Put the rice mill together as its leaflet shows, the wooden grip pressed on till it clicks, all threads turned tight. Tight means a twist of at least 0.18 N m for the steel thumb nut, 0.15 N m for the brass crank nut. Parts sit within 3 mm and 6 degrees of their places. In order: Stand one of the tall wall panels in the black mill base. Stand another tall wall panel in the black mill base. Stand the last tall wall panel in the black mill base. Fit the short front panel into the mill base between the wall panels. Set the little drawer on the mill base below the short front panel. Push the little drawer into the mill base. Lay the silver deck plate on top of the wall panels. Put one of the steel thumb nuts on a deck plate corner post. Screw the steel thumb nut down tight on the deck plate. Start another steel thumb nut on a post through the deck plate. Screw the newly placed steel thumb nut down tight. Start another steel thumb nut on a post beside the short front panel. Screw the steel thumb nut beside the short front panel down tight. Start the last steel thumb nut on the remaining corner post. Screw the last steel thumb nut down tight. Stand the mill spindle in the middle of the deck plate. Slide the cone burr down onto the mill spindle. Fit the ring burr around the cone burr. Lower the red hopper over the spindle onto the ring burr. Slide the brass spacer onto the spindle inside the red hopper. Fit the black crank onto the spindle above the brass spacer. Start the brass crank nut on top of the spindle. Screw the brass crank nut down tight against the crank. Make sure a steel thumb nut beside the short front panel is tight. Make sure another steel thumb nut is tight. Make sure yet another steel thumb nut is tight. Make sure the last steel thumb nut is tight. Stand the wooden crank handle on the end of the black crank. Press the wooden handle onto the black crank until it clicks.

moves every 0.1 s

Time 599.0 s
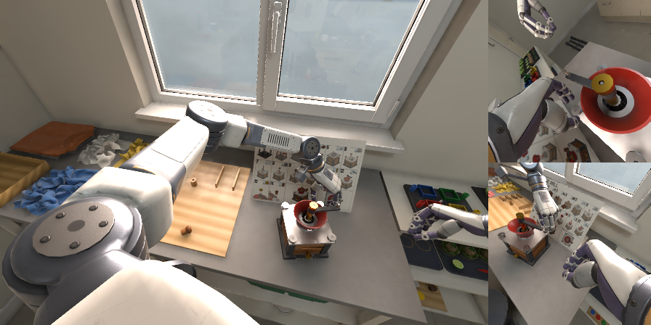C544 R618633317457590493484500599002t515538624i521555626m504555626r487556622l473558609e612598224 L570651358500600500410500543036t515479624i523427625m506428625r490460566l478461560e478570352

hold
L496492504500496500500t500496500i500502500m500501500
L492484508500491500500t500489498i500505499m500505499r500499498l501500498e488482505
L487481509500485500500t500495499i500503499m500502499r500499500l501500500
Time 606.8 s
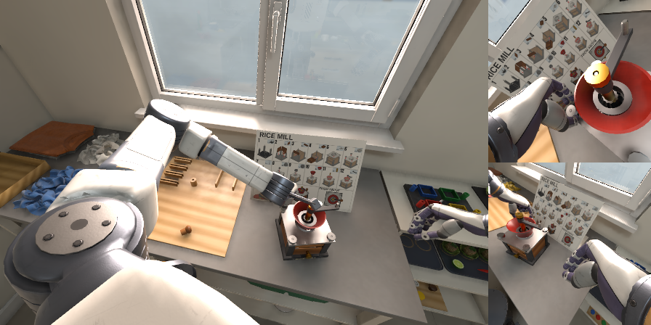C544 R618632317457590493484500599002t515538624i521555626m504555626r487556622l473558609e612598224 L539656357500600500454500411031t515477625i524431625m506431625r490459565l478461559e454570353

hold
hold
hold
L498500499500491500500e507501500
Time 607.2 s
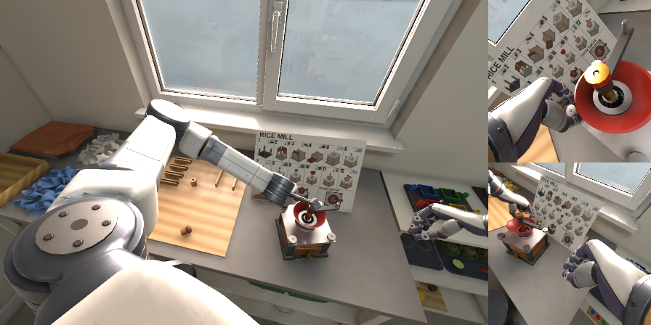C544 R618632317457590493484500599002t515538624i521555626m504555626r487556622l473558609e612598224 L539656357500600500454500411030t516476624i524431625m506431625r490459565l478461559e455570353

L497500498500484500500
L497500498500485500500t499498500
Lt499500500
Lt499501500
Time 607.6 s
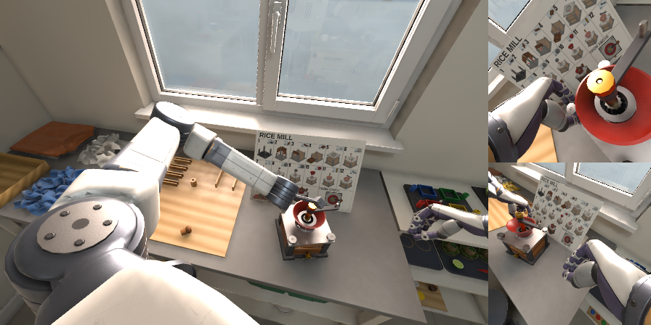C544 R618633317457590493484500599002t515538624i521555626m504555626r487556622l473558609e612598224 L538656356500600500468500405028t515474624i524431625m506431625r490459565l478461559e457571353

Lt500502500
hold
hold
Lt500496500i500505500m500504500
hold
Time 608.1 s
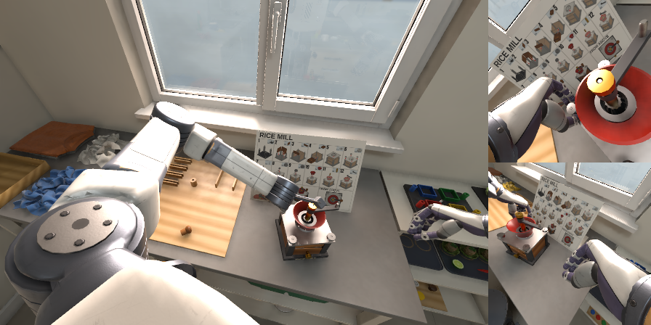C544 R618633317457590493484500599002t515538624i521555626m504555626r487556622l473558609e612598224 L538656356500600500468500405026t515474624i524434626m506433625r490459565l478461559e457571352

Li500505500m500504500
Lt500496500i500504500m500504500
Lt500501500i500503500m500504500
Lt500493499i499504499m500502499
Lt502480493i498509496m500507496r500500498l501500498
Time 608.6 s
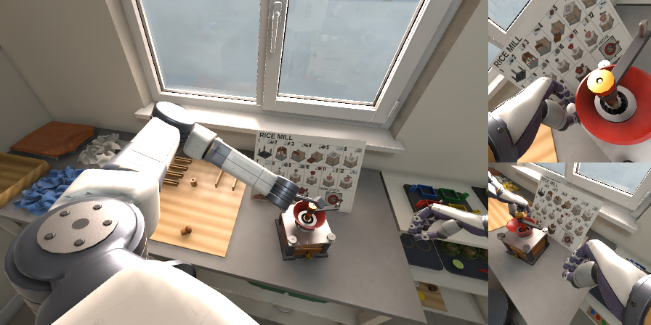C544 R618633317457590493484500599002t515538624i521555626m504555626r487556622l473558609e612598224 L538656356500600500468500405019t515472624i524438625m506437625r490459565l478461559e457571352

Lt503468487i498514494m500513493r500500497
Lt503469487i498515494l501499497
Lt503469487i498516494m499515494r500500497
Lt503466485i497518493m499516493r500500497l500500498
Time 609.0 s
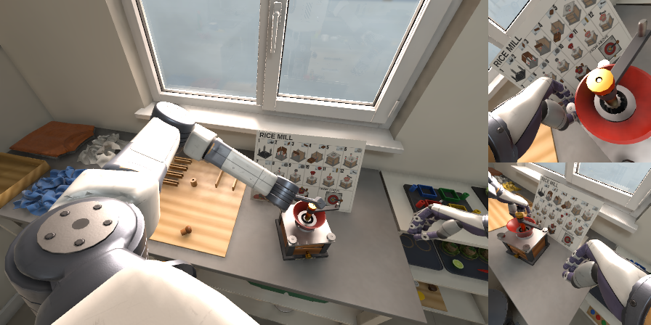C544 R618633317457590493484500599002t515538624i521555626m504555626r487556622l473558609e612598224 L538656356500600500468500405016t516469624i524440625m506438624r490459562l479460556e457571353

Lt503464483i496519493m499517492l500500498
Lt503465484i496517494r500500497l500500498
Lm499516493l500499498
L500500500500502500500t502469487i498515494m500514494r499499497l500499498
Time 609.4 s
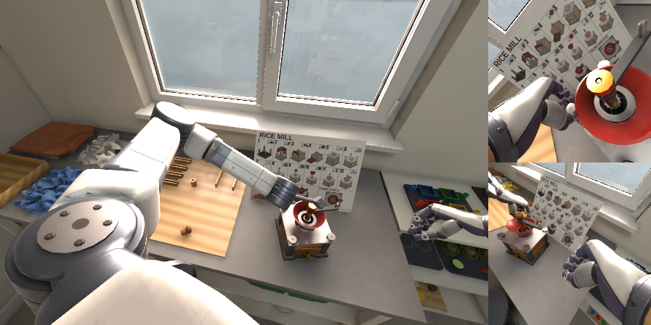C544 R618633317457590493484500599002t515538624i521555626m504555626r487556622l473558609e612598224 L538656356500600500468500405015t516469624i523440625m505438624r491459559l479460554e457571353

L499500500500511500500t502472489i498513495m500512495l500499498
L499500501500521500500t501476491i498512496m500510496l500499498
L500500500500527500500t501478492i498510496m500509496r500499499e482487501
L500500500500527500500t499480493i498510496m500508496
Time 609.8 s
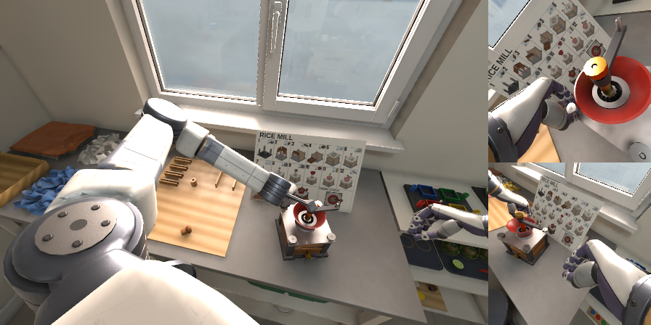C544 R618633317457590493484500599002t515538624i521555626m504555626r487556622l473558609e612598224 L538656356500600500445500417016t518470624i524439625m506438624r490458557l478458551e453569353

L500500500500519500500t498481494i498509497m500507497r500499499
Lt497480493i498511496r500499499
Lt498476491i498513495m500509496
Lt498473490i498514495m500510496
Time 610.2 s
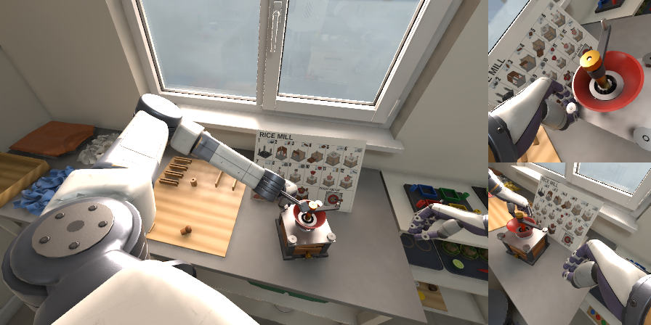C544 R618632317457590493484500599002t515538624i521555626m504555626r487556622l473558609e612598224 L538656356500600500435500424016t518470624i523439625m506438624r490457556l478458551e450566353

Lt498470488i498516494m500512495
L500500500500504500500t500460479i497522491m499518491
L500500501500509500500t501458477i497523490m499519490
L501500501500514500500t501457476i495524489m499521489
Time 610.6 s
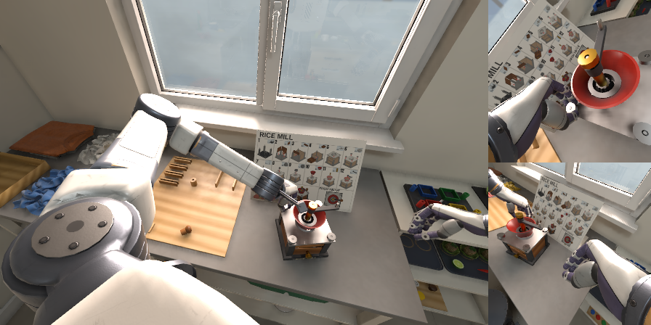C544 R618632317457590493484500599002t515538624i521555626m504555626r487556622l473558609e612598224 L538656356500600500432500427012t518468623i527443624m506438624r490457556l478458551e450566353

L500500502500516500500t500458477i493517492
L501499502500513500500t499462481i492510496m500519491
Lt497466484i493509496m501517492
L500500503t496471487i495510496m501516493
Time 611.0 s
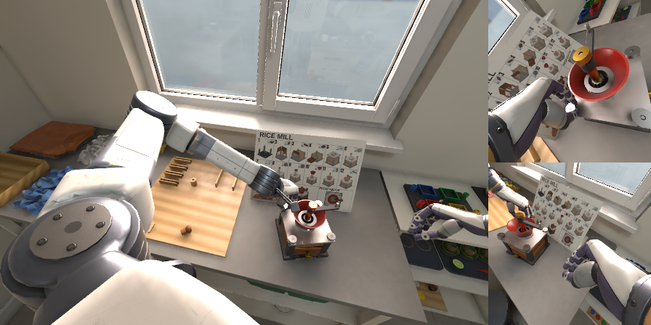C544 R618632317457590493484500599002t515538624i521555626m504555626r487556622l473558609e612598224 L538656356500600500421500439012t519467623i525444624m505437625r490457556l478458551e448565353

L500500503500501500500t495474490i496509497m500514494
Lt494477491i497508497m501513494
Lt494478492i498507498m501513495
Lt495483494i499505498m500509496
Lt498494498i499502499m500503499
Lt500501500i500499500m500499500
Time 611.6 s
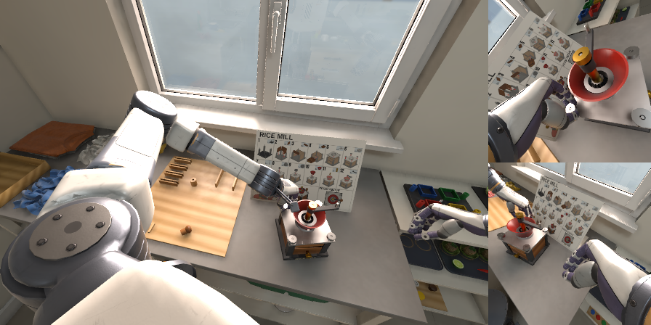C544 R618632317457590493484500599002t515538624i521555626m504555626r487556622l473558609e612598224 L538656356500600500421500439014t518469624i524443625m505437625r490457556l478458551e448564353

Lt500503500i500497500m500497500
L499501502t499504500i500495500m500495500
Lt497506500i500490500m500493500r500500503l500502504
Lt496505500i500489500m501497500r500501504l500501503
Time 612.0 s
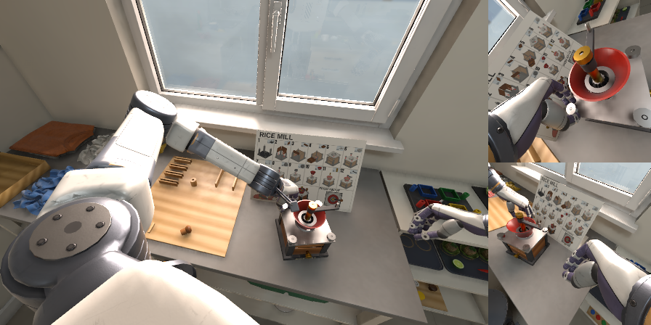C544 R618632317457590493484500599002t515538624i521555626m504555626r487556622l473558609e612598224 L538656356500600500421500439025t518474624i524436625m505431626r490457556l478459552e448564352

Lt497502500i499493500r500502507l501502506
Lt498500500i499499500r500501504l500500503
Lt499499500m500501500r500499503l500500503
L500500500500498500500t500499500r500500502l500500502
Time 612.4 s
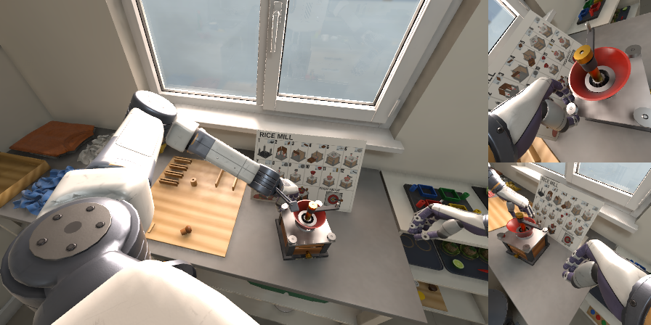C544 R618632317457590493484500599002t515538624i521555626m504555626r487556622l473558609e612598224 L538656356500600500421500439030t515476624i524431625m506431625r490459563l478460557e448564352

L499500501500487500500
L499500501500475500500r500500502e510507501
L499500500500468500500r500500502l501500501
L500499500501468500500r500501501
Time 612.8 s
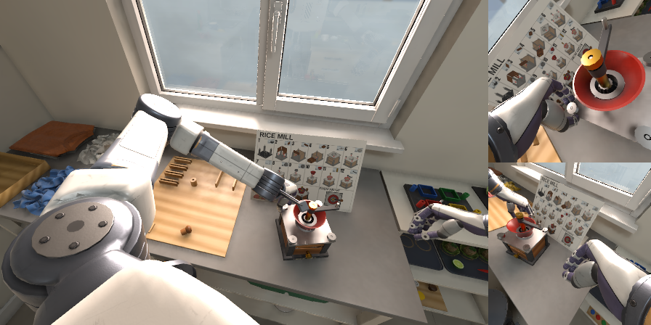C544 R618632317457590493484500599002t515538624i521555626m504555626r487556622l473558609e612598224 L537656356500600500439500421029t515476624i524431625m506431625r490459565l478460559e451567353

L500500499501478500500r500501501
hold
hold
hold
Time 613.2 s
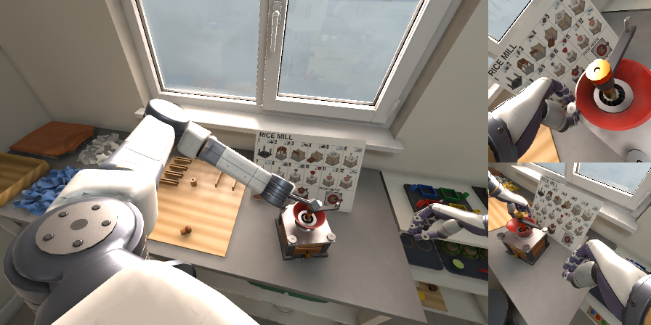C544 R618632317457590493484500599002t515538624i521555626m504555626r487556622l473558609e612598224 L537656356500600501456501410029t515476624i524431625m506431625r490460566l479460559e454570353

hold
hold
L501500500t500495500i500509500m500505500
hold
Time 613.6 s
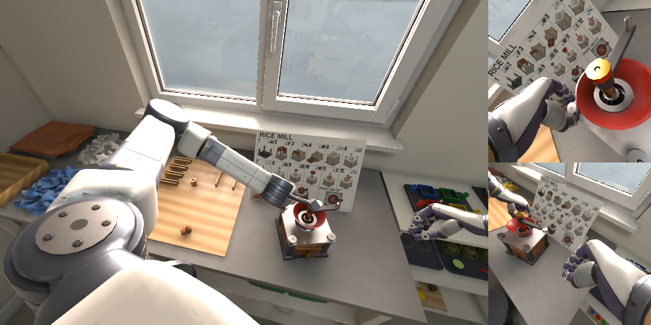C544 R618632317457590493484500599002t515538624i521555626m504555626r487556622l473558609e612598224 L537656356500600501456501410027t515475624i524433625m506432626r490460566l479460559e454570353

Li500504500m500505500
Lt500501500m500505500
Lt501486496i499507498m500507497r500500499l500500499
Lt503472489i498514495m499512494r500500497l500500497
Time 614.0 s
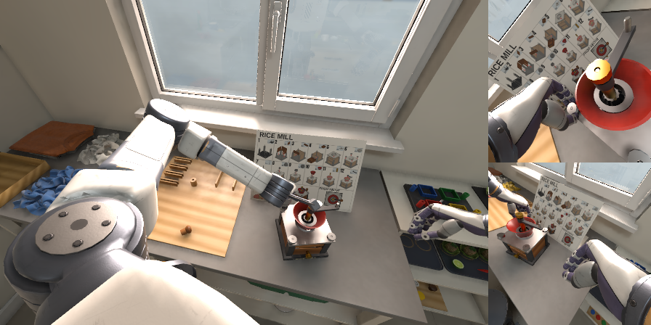C544 R618632317457590493484500599002t515538624i521555626m504555626r487556622l473558609e612598224 L537656356500600501455501410018t515471624i524438625m506438625r490460565l479460559e454569352

Lt503467486i497517494m499514492
Lr500500497
Lm500515493r500500497l501499498
Lt503469487l501499498
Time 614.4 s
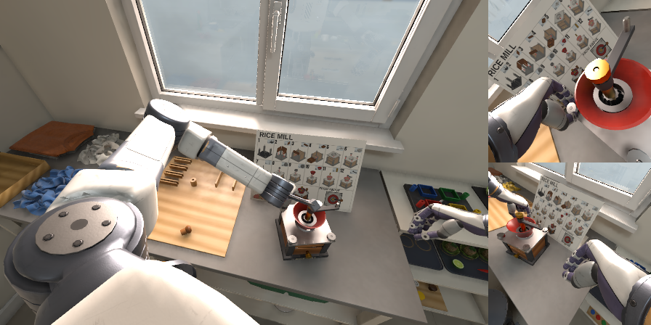C544 R618632317457590493484500599002t515538624i521555626m504555626r487556622l473558609e612598224 L537656356500600501455501411016t515469624i523439625m506438625r490460561l479460555e454570353

Lr500500497l500499498
hold
Lt503470488m500514494r500499497l500500498
Lt502471489i498515495l500499498
L500500501499505500500t502472489m499513494r500499498
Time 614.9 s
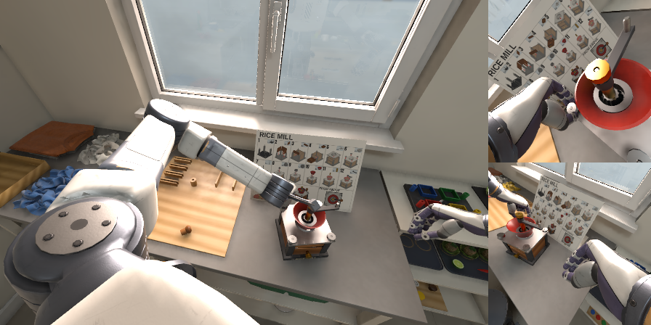C544 R618632317457590493484500599002t515538624i521555626m504555626r487556622l473558609e612598224 L537656356500600501455501411016t515470624i523439625m507438625r490459558l478459552e454570353

L500500501499513500500t502473489i498514495r499499498l500499498
L500500501500520500500t502474490i498513495m499512494
L500500501500523500500t501471488i498514494m500513494r499499499e488489500
L500500500500519500500t500468486i498516493r500498499
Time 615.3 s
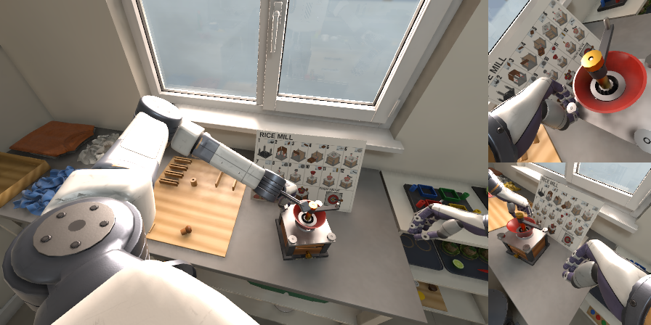C544 R619632317457590493484500599002t515538624i521555626m504555626r487556622l473558609e612598224 L537656356500600500434500425016t519470624i523438625m506439624r490458556l478458551e450567352

L500500500500511500500t499464483i498519492m500514493
Lt498463482i497520492m500515493r500499500
Lt498463482
Lt497463482
L501500500500502500500t498461480i497522491m498517491
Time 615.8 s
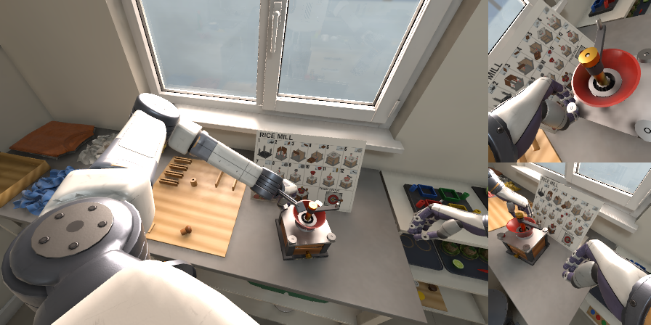C544 R618633317457590493484500599002t515538624i521555626m504555626r487556622l473558609e612598224 L537656356500600500430500428015t520469624i522438625m507439625r490457556l478458551e449566352

L500500500500510500500t498458477i498523489m498518490
L500500501500517500500i498524489
L500499501500515500500m500518490
L501499502500508500500i492511495m500520489
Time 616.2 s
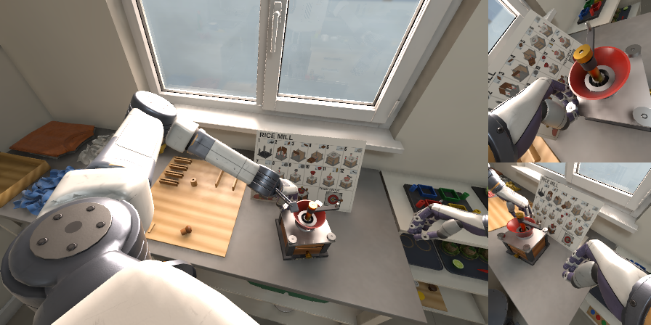C544 R618632317457590493484500599002t515538624i521555626m504555626r487556622l473558609e612598224 L537656356500600500420500440010t519467623i530446623m505439624r490457556l478458551e448565353

hold
hold
Lt498460478i494515493m502521489
L500500504500505500500
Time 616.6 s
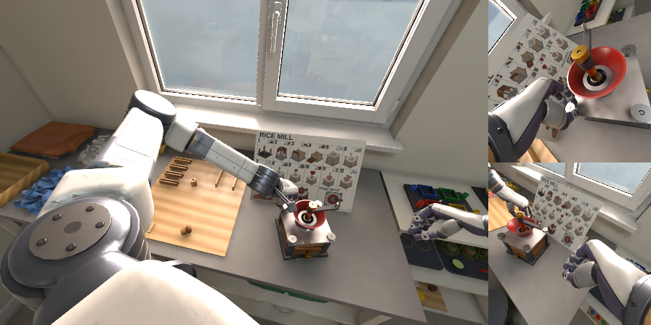C544 R618632317457590493484500599002t515538624i521555626m504555626r487556622l473558609e612598224 L537656356500600500419500442011t519467623i526443624m503438624r490457556l478458551e447564353

L500500504500514500500
L500499504500517500500
L500499504500512500500t496460478i494516493
hold
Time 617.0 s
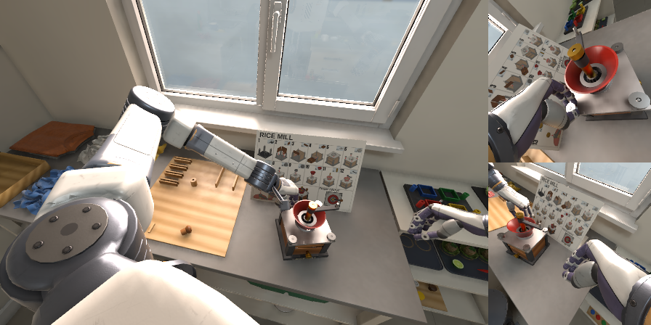C544 R618632317457590493484500599002t515538624i521555626m504555626r487556622l473558609e612598224 L538656356500600500410500456011t521467623i525442624m505438625r490457556l478458551e447562353

L500500503
L500500504501500500500t494461478i496519491
L499500504
hold
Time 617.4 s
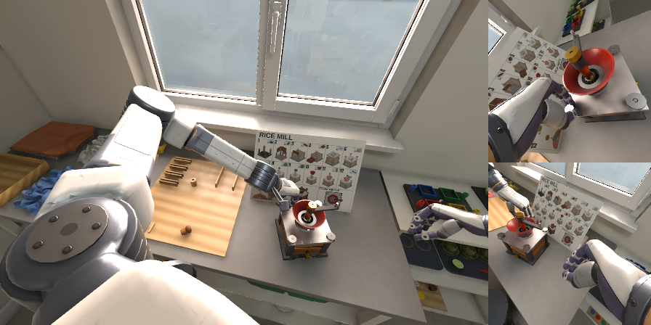C544 R618633317457590493484500599002t515538624i521555626m504555626r487556622l473558609e612598224 L538656355501600500409500458009t519465622i518443623m506438625r490457556l478458551e447562353

Lt501471486i502515493m499516492
Lt501490497i503505499m499505498
Lt500502500i501498500m499499500
L496500507t498504500i499496500m499497500
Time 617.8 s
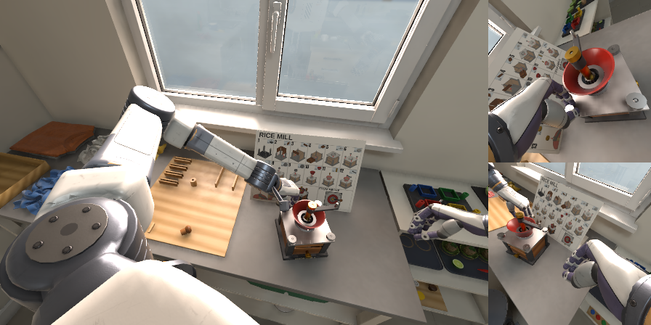C544 R618633317457590493484500599002t515538624i521555626m504555626r487556622l473558609e612598224 L538656355501600500409500458010t523465623i521443624m506437625r490457556l478458551e447562353

Lt497505500i499495500m500495500
Lt494510501i500490501m500493500r500502503l500502504
Lt492510501i502489501m501495500r500501503l500501503
Lt491509501i503490501m500498500r500502506l501502505
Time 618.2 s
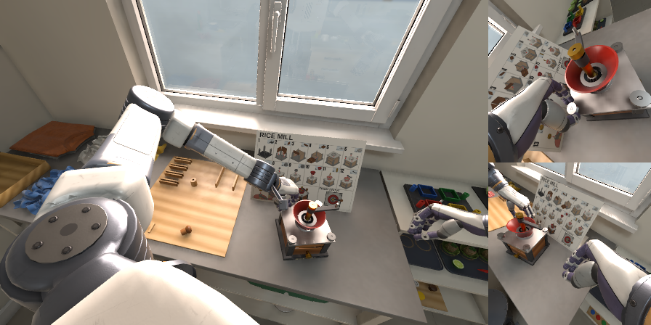C544 R618633317457590493484500599002t515538624i521555626m504555626r487556622l473558609e612598224 L537656357500600501410500457030t518475624i520431625m506430625r490458558l478459553e447562353

Lt497502501i503498501r500501504l500500503
Lt500499500i502502500l500500503
L501500499500499500500t501497500r500500502l500500502
L500500500500494500500t501498500r500500502e502502500
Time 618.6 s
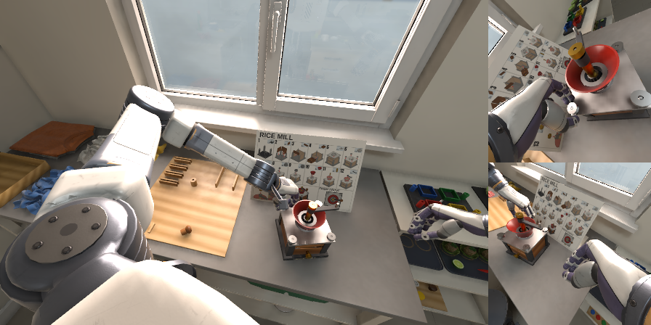C544 R618633317457590493484500599002t515538624i521555626m504555626r487556622l473558609e612598224 L537656357500600501410500457032t514477624i524430625m506430625r490459563l478460557e447562353

L500500500500487500500r500500502l501500501
L499500500500474500500r500500502l501500501
L499501499499463500500e510516500
L500500499500456500500l500501501
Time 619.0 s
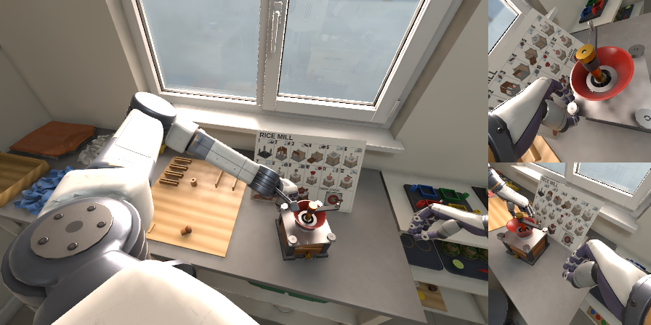C544 R618633317457590493484500599002t515538624i521555626m504555626r487556622l473558609e612598224 L537656357500600500427500432031t515476624i524430625m506430625r490459565l479460559e448566352

L501500499500457500500r500501501
L501500499501470500500
hold
hold
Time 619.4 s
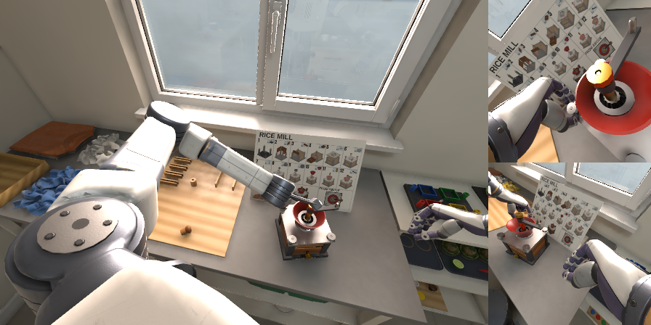C544 R618633317457590493484500599002t515538624i521555626m504555626r487556622l473558609e611598224 L537656356500600500460501408031t515476624i524430625m506430625r490460566l478461559e454571352

L499500500
hold
hold
L501500500500497500500t500496500i500504500m500505500
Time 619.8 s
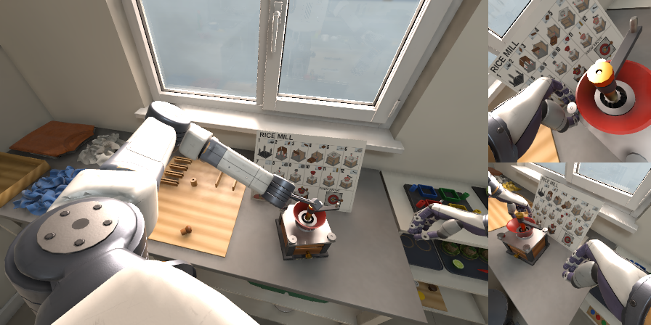C544 R618632317457590493484500599002t515538624i521555626m504555626r487556622l473558609e612598224 L537656356500600501460501408031t515476624i524430625m506430625r490460566l478461559e455571352

L501500500499495500500
L500500500499495500500t500496500i500504500m500505500
Lt500496500i500504500m500504500
Lt500496500i500504500
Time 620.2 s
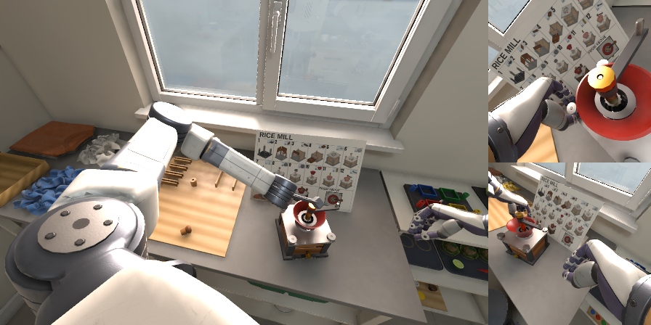C544 R618632317457590493484500599002t515538624i521555626m504555626r487556622l473558609e612598224 L537656356500600500465500406022t515472624i524435625m506436625r490460566l478461559e456571352

L500500500t501492498i499503499m500503498
Lt502475490i498511496m500511494r500499498l501500498
Lt504462481i497518493m499518491r500500497
Lt504465483i498517493m499516492r500500497l501499497
